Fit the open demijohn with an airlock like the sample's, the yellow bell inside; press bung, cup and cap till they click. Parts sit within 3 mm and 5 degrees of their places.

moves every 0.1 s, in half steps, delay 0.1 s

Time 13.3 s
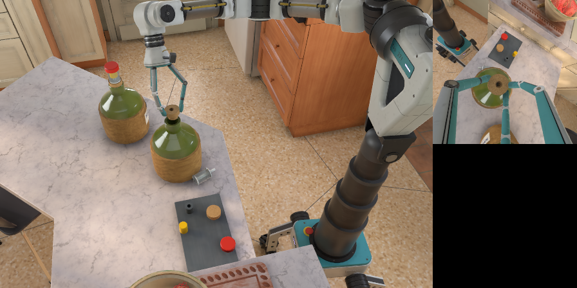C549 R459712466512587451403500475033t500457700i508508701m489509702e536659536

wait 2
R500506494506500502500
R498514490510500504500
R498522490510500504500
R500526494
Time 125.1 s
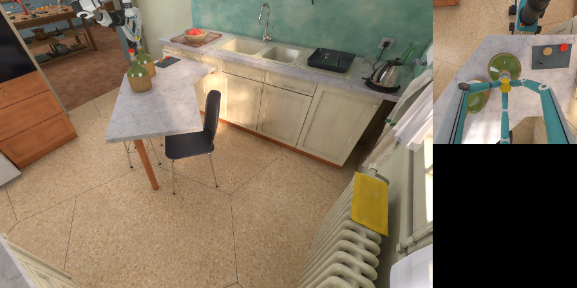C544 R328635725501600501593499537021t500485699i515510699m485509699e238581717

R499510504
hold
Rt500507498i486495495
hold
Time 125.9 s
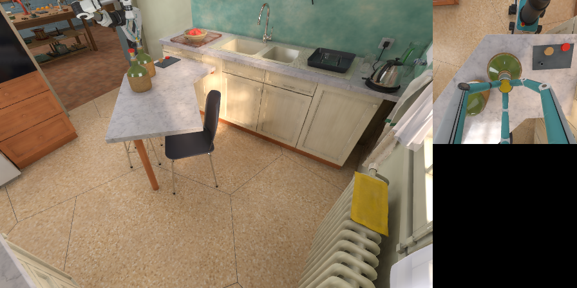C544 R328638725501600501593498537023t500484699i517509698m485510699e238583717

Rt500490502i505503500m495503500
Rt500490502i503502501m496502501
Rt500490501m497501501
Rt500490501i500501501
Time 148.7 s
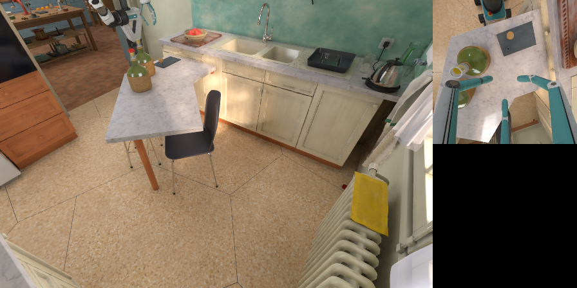C544 R362617752515599496599485507066t500461700i534520700m466520699e265561730

R600482586503526484500e574474550
R589486577502522486500e568480547
R571492561502516489500e555488538
R552500544501510493500e540496525
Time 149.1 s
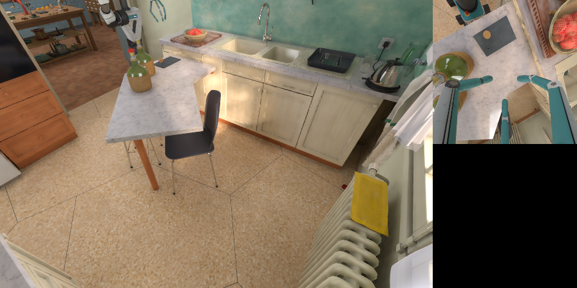C544 R380614766522597494597477491066t500461700i534520700m466520699e279556740

R528502525501506496500
R512500513
hold
hold
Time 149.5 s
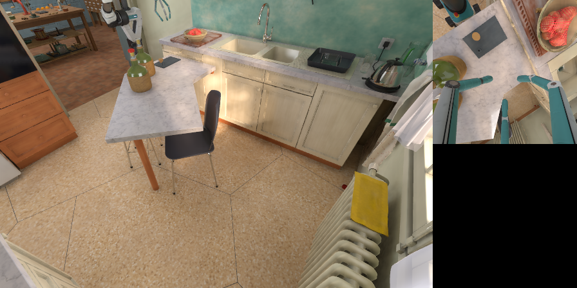C544 R387614771525597494596474485066t500461700i534520700m466520699e284555743

hold
B497495500
B493485500
B488474500
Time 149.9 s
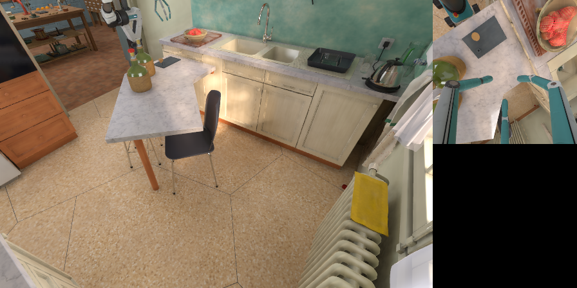C544 R387614771525597494596474485066t500461700i534520700m466520699e283555743

B484464500
B479456500
B476450500
B473446500
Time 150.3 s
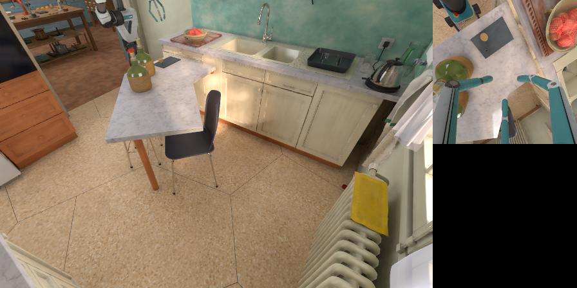C544 R373614766525597493596474486066t500461700i534520700m466520699e267555736

B472443500
B471441500
B472442500
B473444500
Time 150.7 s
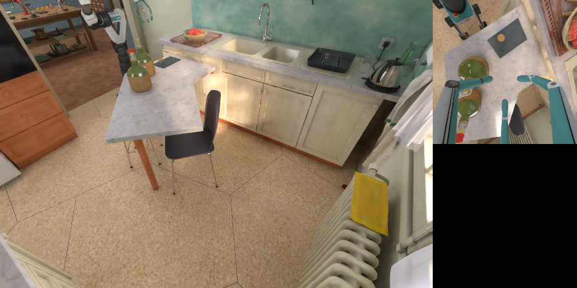C544 R346614756525597494596474486066t500461700i534520700m466520699e242555727

B475448500
B478454500
B482463500
B486472500
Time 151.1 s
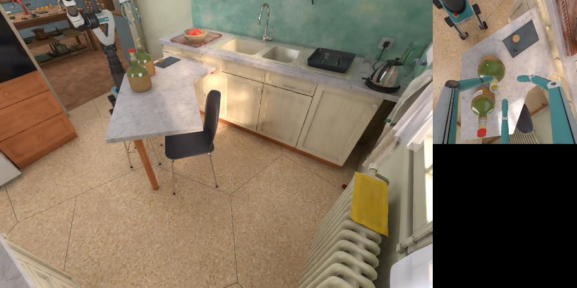C544 R322614746526596494595474486066t500461700i534520700m466520699e219555719

B491481500
B496491500
B500494505
B504489517
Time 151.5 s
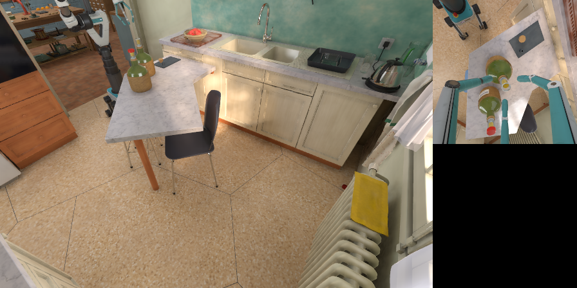C544 R313614743526596494595474486066t500461700i534520700m466520699e211555716

B507479532
B510469546
B512461557
B514456565
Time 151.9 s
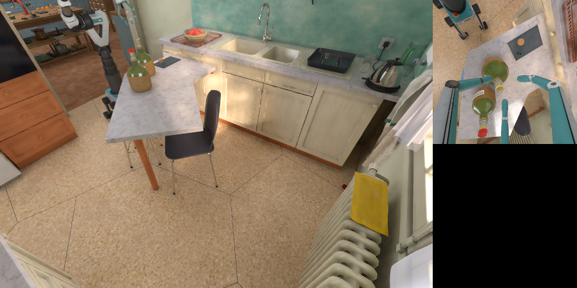C544 R318614748525597495597474494066t500461700i534520700m466520699e216555709

B515454571
B516454573
B517455572
B516457568
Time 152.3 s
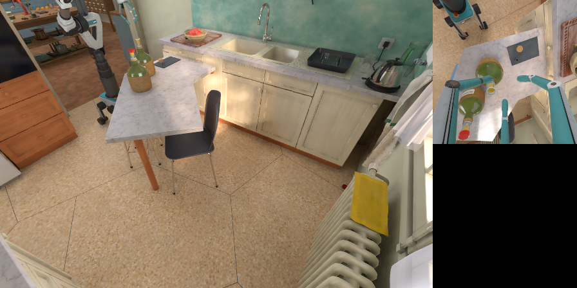C544 R321614752526597501596474514066t500461700i534520700m466520699e230555695

B514462561
B511468551
B508476538
B504484524
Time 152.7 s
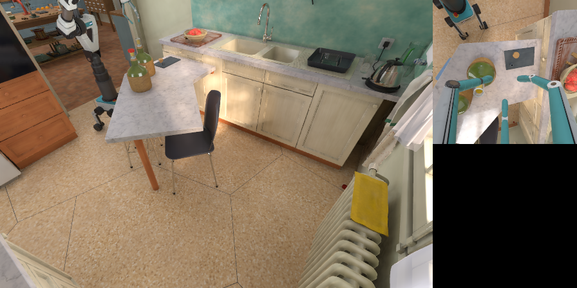C544 R325614759525597506591474531066t500461700i534520700m466520699e247555687

B502493510
hold
hold
hold
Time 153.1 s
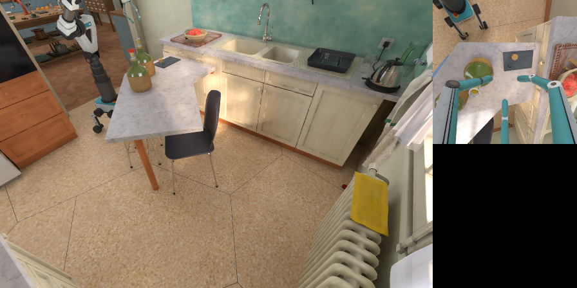C544 R326614761525597507590474535066t500461700i534520700m466520699e251555686

hold
hold
hold
hold
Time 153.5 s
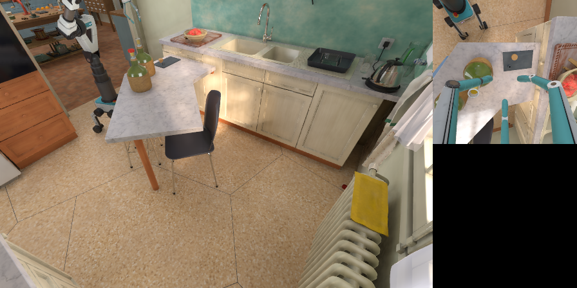C544 R326614761525597507590474535066t500461700i534520700m466520699e251555685

hold
hold
hold
B500497500
B500493500
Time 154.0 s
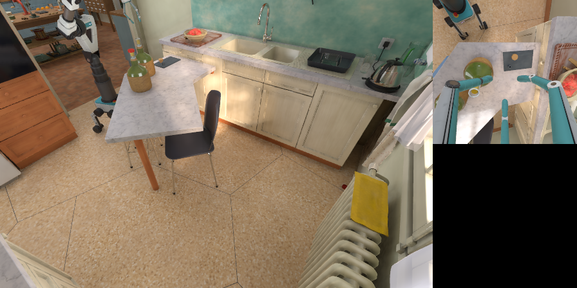C544 R326614761525597507590474535066t500461700i534520700m466520699e250555685

B500488500
B500482500
B500477500
B500472500
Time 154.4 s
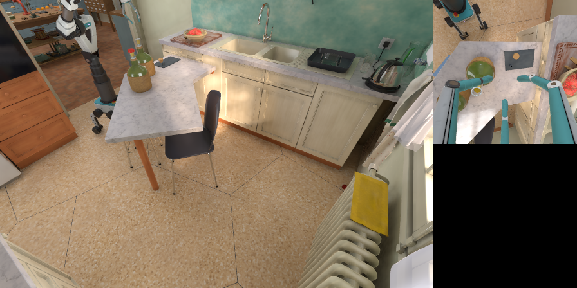C544 R325614757525597507590474535066t500461700i534520700m466520699e249555680

B500468500
B500463501
B500459501
B500454500
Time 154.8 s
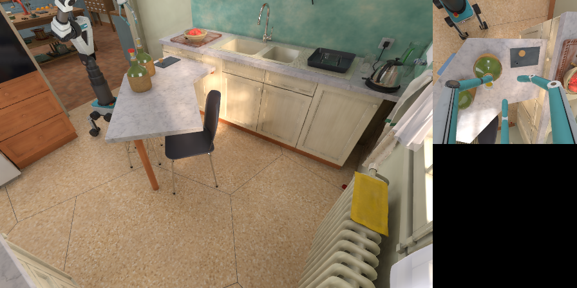C544 R321614744525597507590474536066t500461700i534520700m466520699e246555666

B500450500
B500447500
B500444500
B500440500
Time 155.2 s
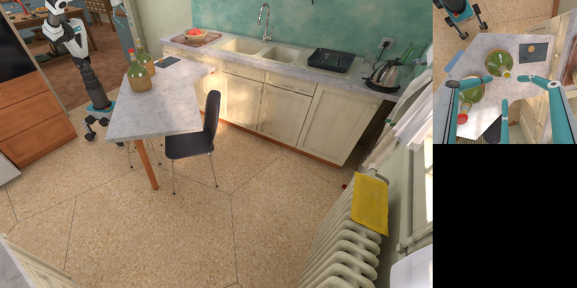C544 R316614723525597507590474536066t500461700i534520700m466520699e241555646

B500437500
B500434500
B501432501
B501430501
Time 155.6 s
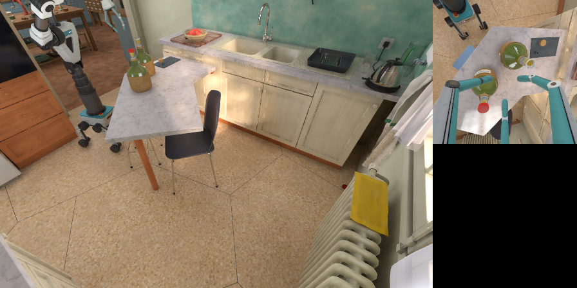C544 R310614697525597507590474536066t500461700i534520700m466520699e235555620

B500428500
B500427500
B500426500
B500425500
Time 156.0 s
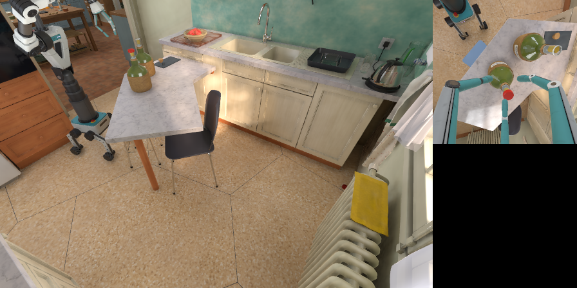C544 R303614666525597507590474536066t500461700i534520700m466520699e228555589

B500425501
B500425501
B500426500
B500427500
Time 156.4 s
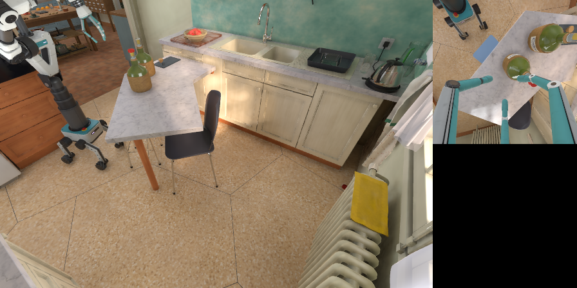C544 R295614635525597507590474536066t500461700i534520700m466520699e220555558

B500428500
B500429501
B500431501
B500433500
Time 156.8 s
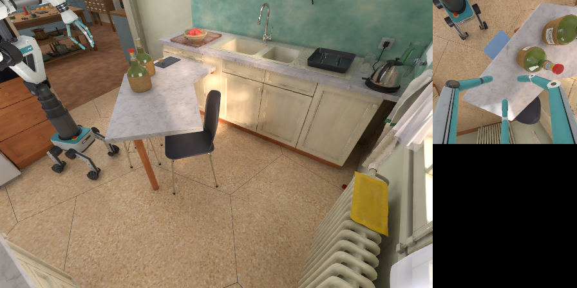C544 R288614604525597507590474536066t500461700i534520700m466520699e213555527

B500435500
B501438500
B501442500
B500445500
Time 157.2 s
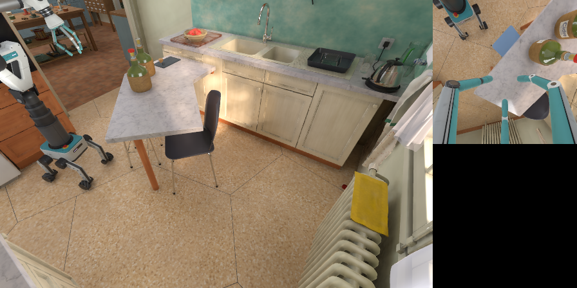C544 R281614576525597508590474536066t500461700i534520700m466520699e207555500

B500449501
B500453501
B500457500
B500461500
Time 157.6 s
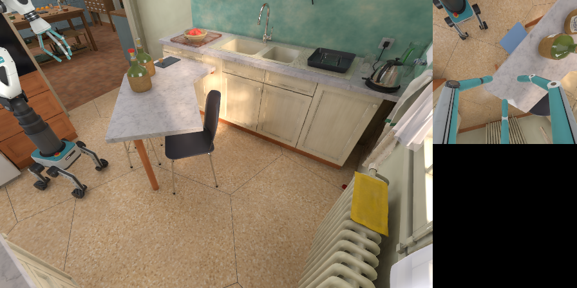C544 R276614555525597508590474536066t500461700i534520700m466520699e202555479

B500465500
B500470500
B500475500
B500480500
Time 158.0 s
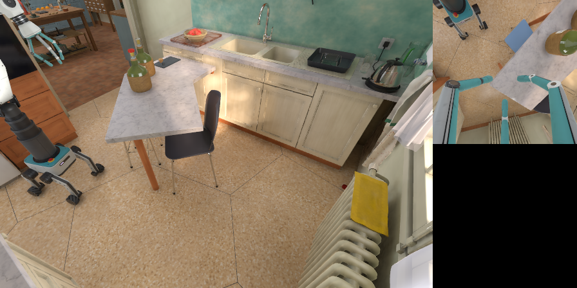C544 R273614539525597508590474536066t500461700i534520700m466520699e199555464

B500485500
B500490500
hold
B503498498
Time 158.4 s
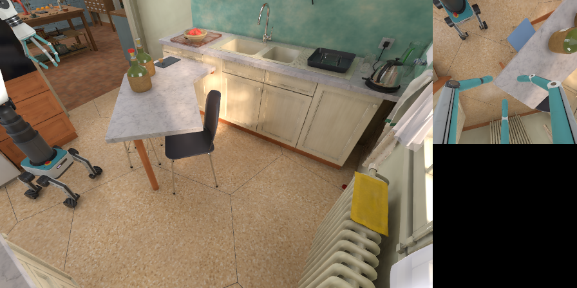C544 R271614533525597508590474536066t500461700i534520700m466520699e197555457

B511498494
B521495489
B531492484
B540489480
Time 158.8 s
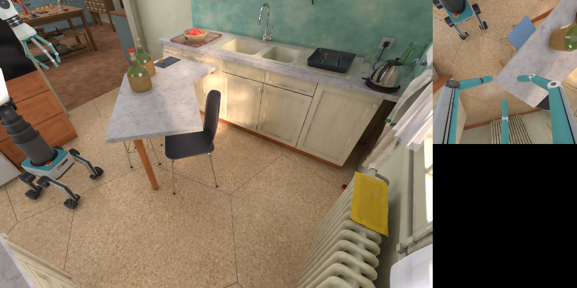C544 R275614530525597507590474535066t500461700i534520700m466520699e200555454

B548487476
B554486472
B560485469
B563484467
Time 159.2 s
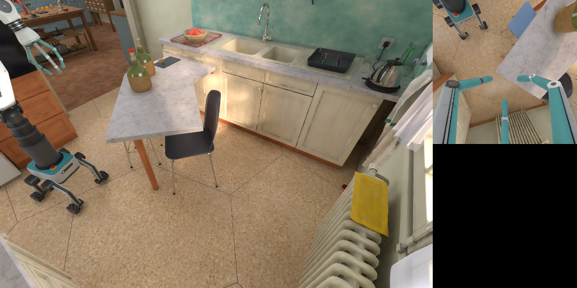C544 R292614509526597505592474528066t500461700i534520700m466520699e211555438

B565483466
B566482466
B565483467
B562484468
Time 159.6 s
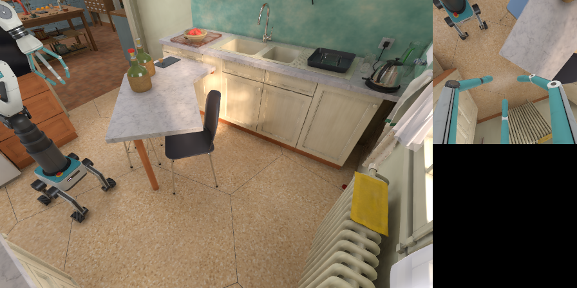C544 R313614479526597503595474519066t500461700i534520700m466520699e225555417

B558485470
B553486472
B546488476
B538490480
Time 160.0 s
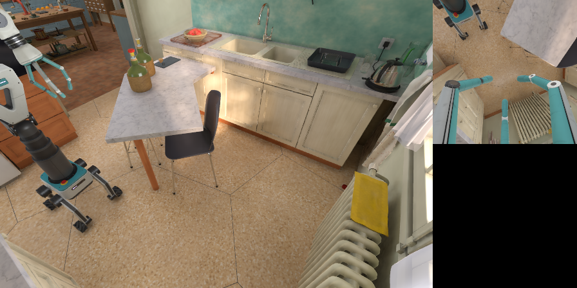C544 R329614449526597500596474510066t500461700i534520700m466520699e236555397

B529493485
B519495490
B509498495
hold
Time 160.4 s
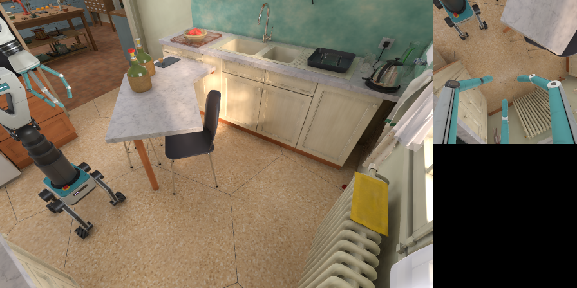C544 R337614433526597499596474505066t500461700i534520700m466520699e241555386

hold
hold
hold
hold
